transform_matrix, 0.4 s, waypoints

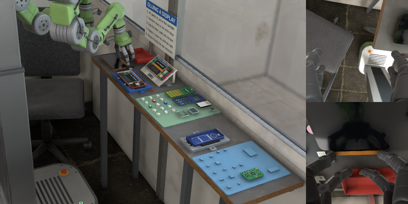R 492 126 22, 26 0 -97, 0 100 0, 78, tips 18 -47 147, 18 47 147, -18 17 143, -18 -17 143. L 352 314 78, 0 0 -100, 12 -99 0, 126, tips 18 74 147, 18 -74 147, -18 -74 147, -18 74 147. Base. Camera -406 -1742 961, 43 76 -49, 88 -47 5
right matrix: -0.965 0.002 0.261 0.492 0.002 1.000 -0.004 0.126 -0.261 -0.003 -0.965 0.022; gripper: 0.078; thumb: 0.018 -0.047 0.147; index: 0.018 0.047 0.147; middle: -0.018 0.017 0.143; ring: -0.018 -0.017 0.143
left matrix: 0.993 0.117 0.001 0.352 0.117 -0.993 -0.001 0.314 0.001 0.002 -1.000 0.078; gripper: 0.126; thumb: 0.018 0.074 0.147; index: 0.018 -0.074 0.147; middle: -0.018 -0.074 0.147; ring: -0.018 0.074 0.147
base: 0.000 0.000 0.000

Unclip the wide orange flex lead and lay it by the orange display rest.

right matrix: -0.965 0.002 0.262 0.493 0.002 1.000 -0.001 0.126 -0.262 -0.001 -0.965 0.022; gripper: 0.088; thumb: 0.018 -0.052 0.146; index: 0.018 0.052 0.147; middle: -0.018 0.052 0.146; ring: -0.018 -0.051 0.147
left matrix: 0.993 0.117 0.001 0.352 0.117 -0.993 -0.001 0.315 0.001 0.001 -1.000 0.078
